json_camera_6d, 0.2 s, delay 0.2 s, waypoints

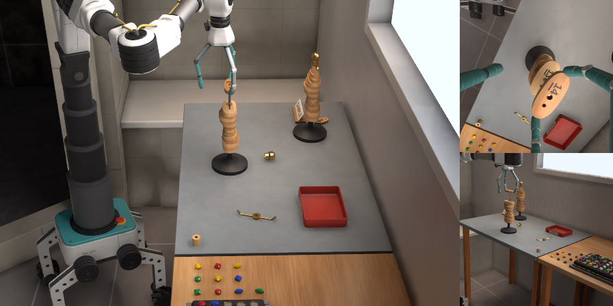R -25 -217 2136, 2 84 55, 100 -2 1, 102, tips 0 -64 200, 46 26 199, -49 27 199. Base. Camera 1285, 0 -84 -54
{"arm": {"position": [-0.025, -0.217, 2.136], "rotation": [-0.018, -0.545, 0.838, 1.000, -0.024, 0.006], "gripper": 0.102, "thumb": [0.000, -0.064, 0.200], "index": [0.046, 0.026, 0.199], "middle": [-0.049, 0.027, 0.199]}, "base": [0.000, 0.000, 0.000]}

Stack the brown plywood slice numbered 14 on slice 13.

{"arm": {"position": [-0.025, -0.209, 2.141], "rotation": [-0.018, -0.545, 0.838, 1.000, -0.025, 0.006], "gripper": 0.087, "thumb": [0.000, -0.064, 0.200], "index": [0.024, 0.022, 0.197], "middle": [-0.027, 0.024, 0.198]}, "base": [0.000, 0.000, 0.001]}
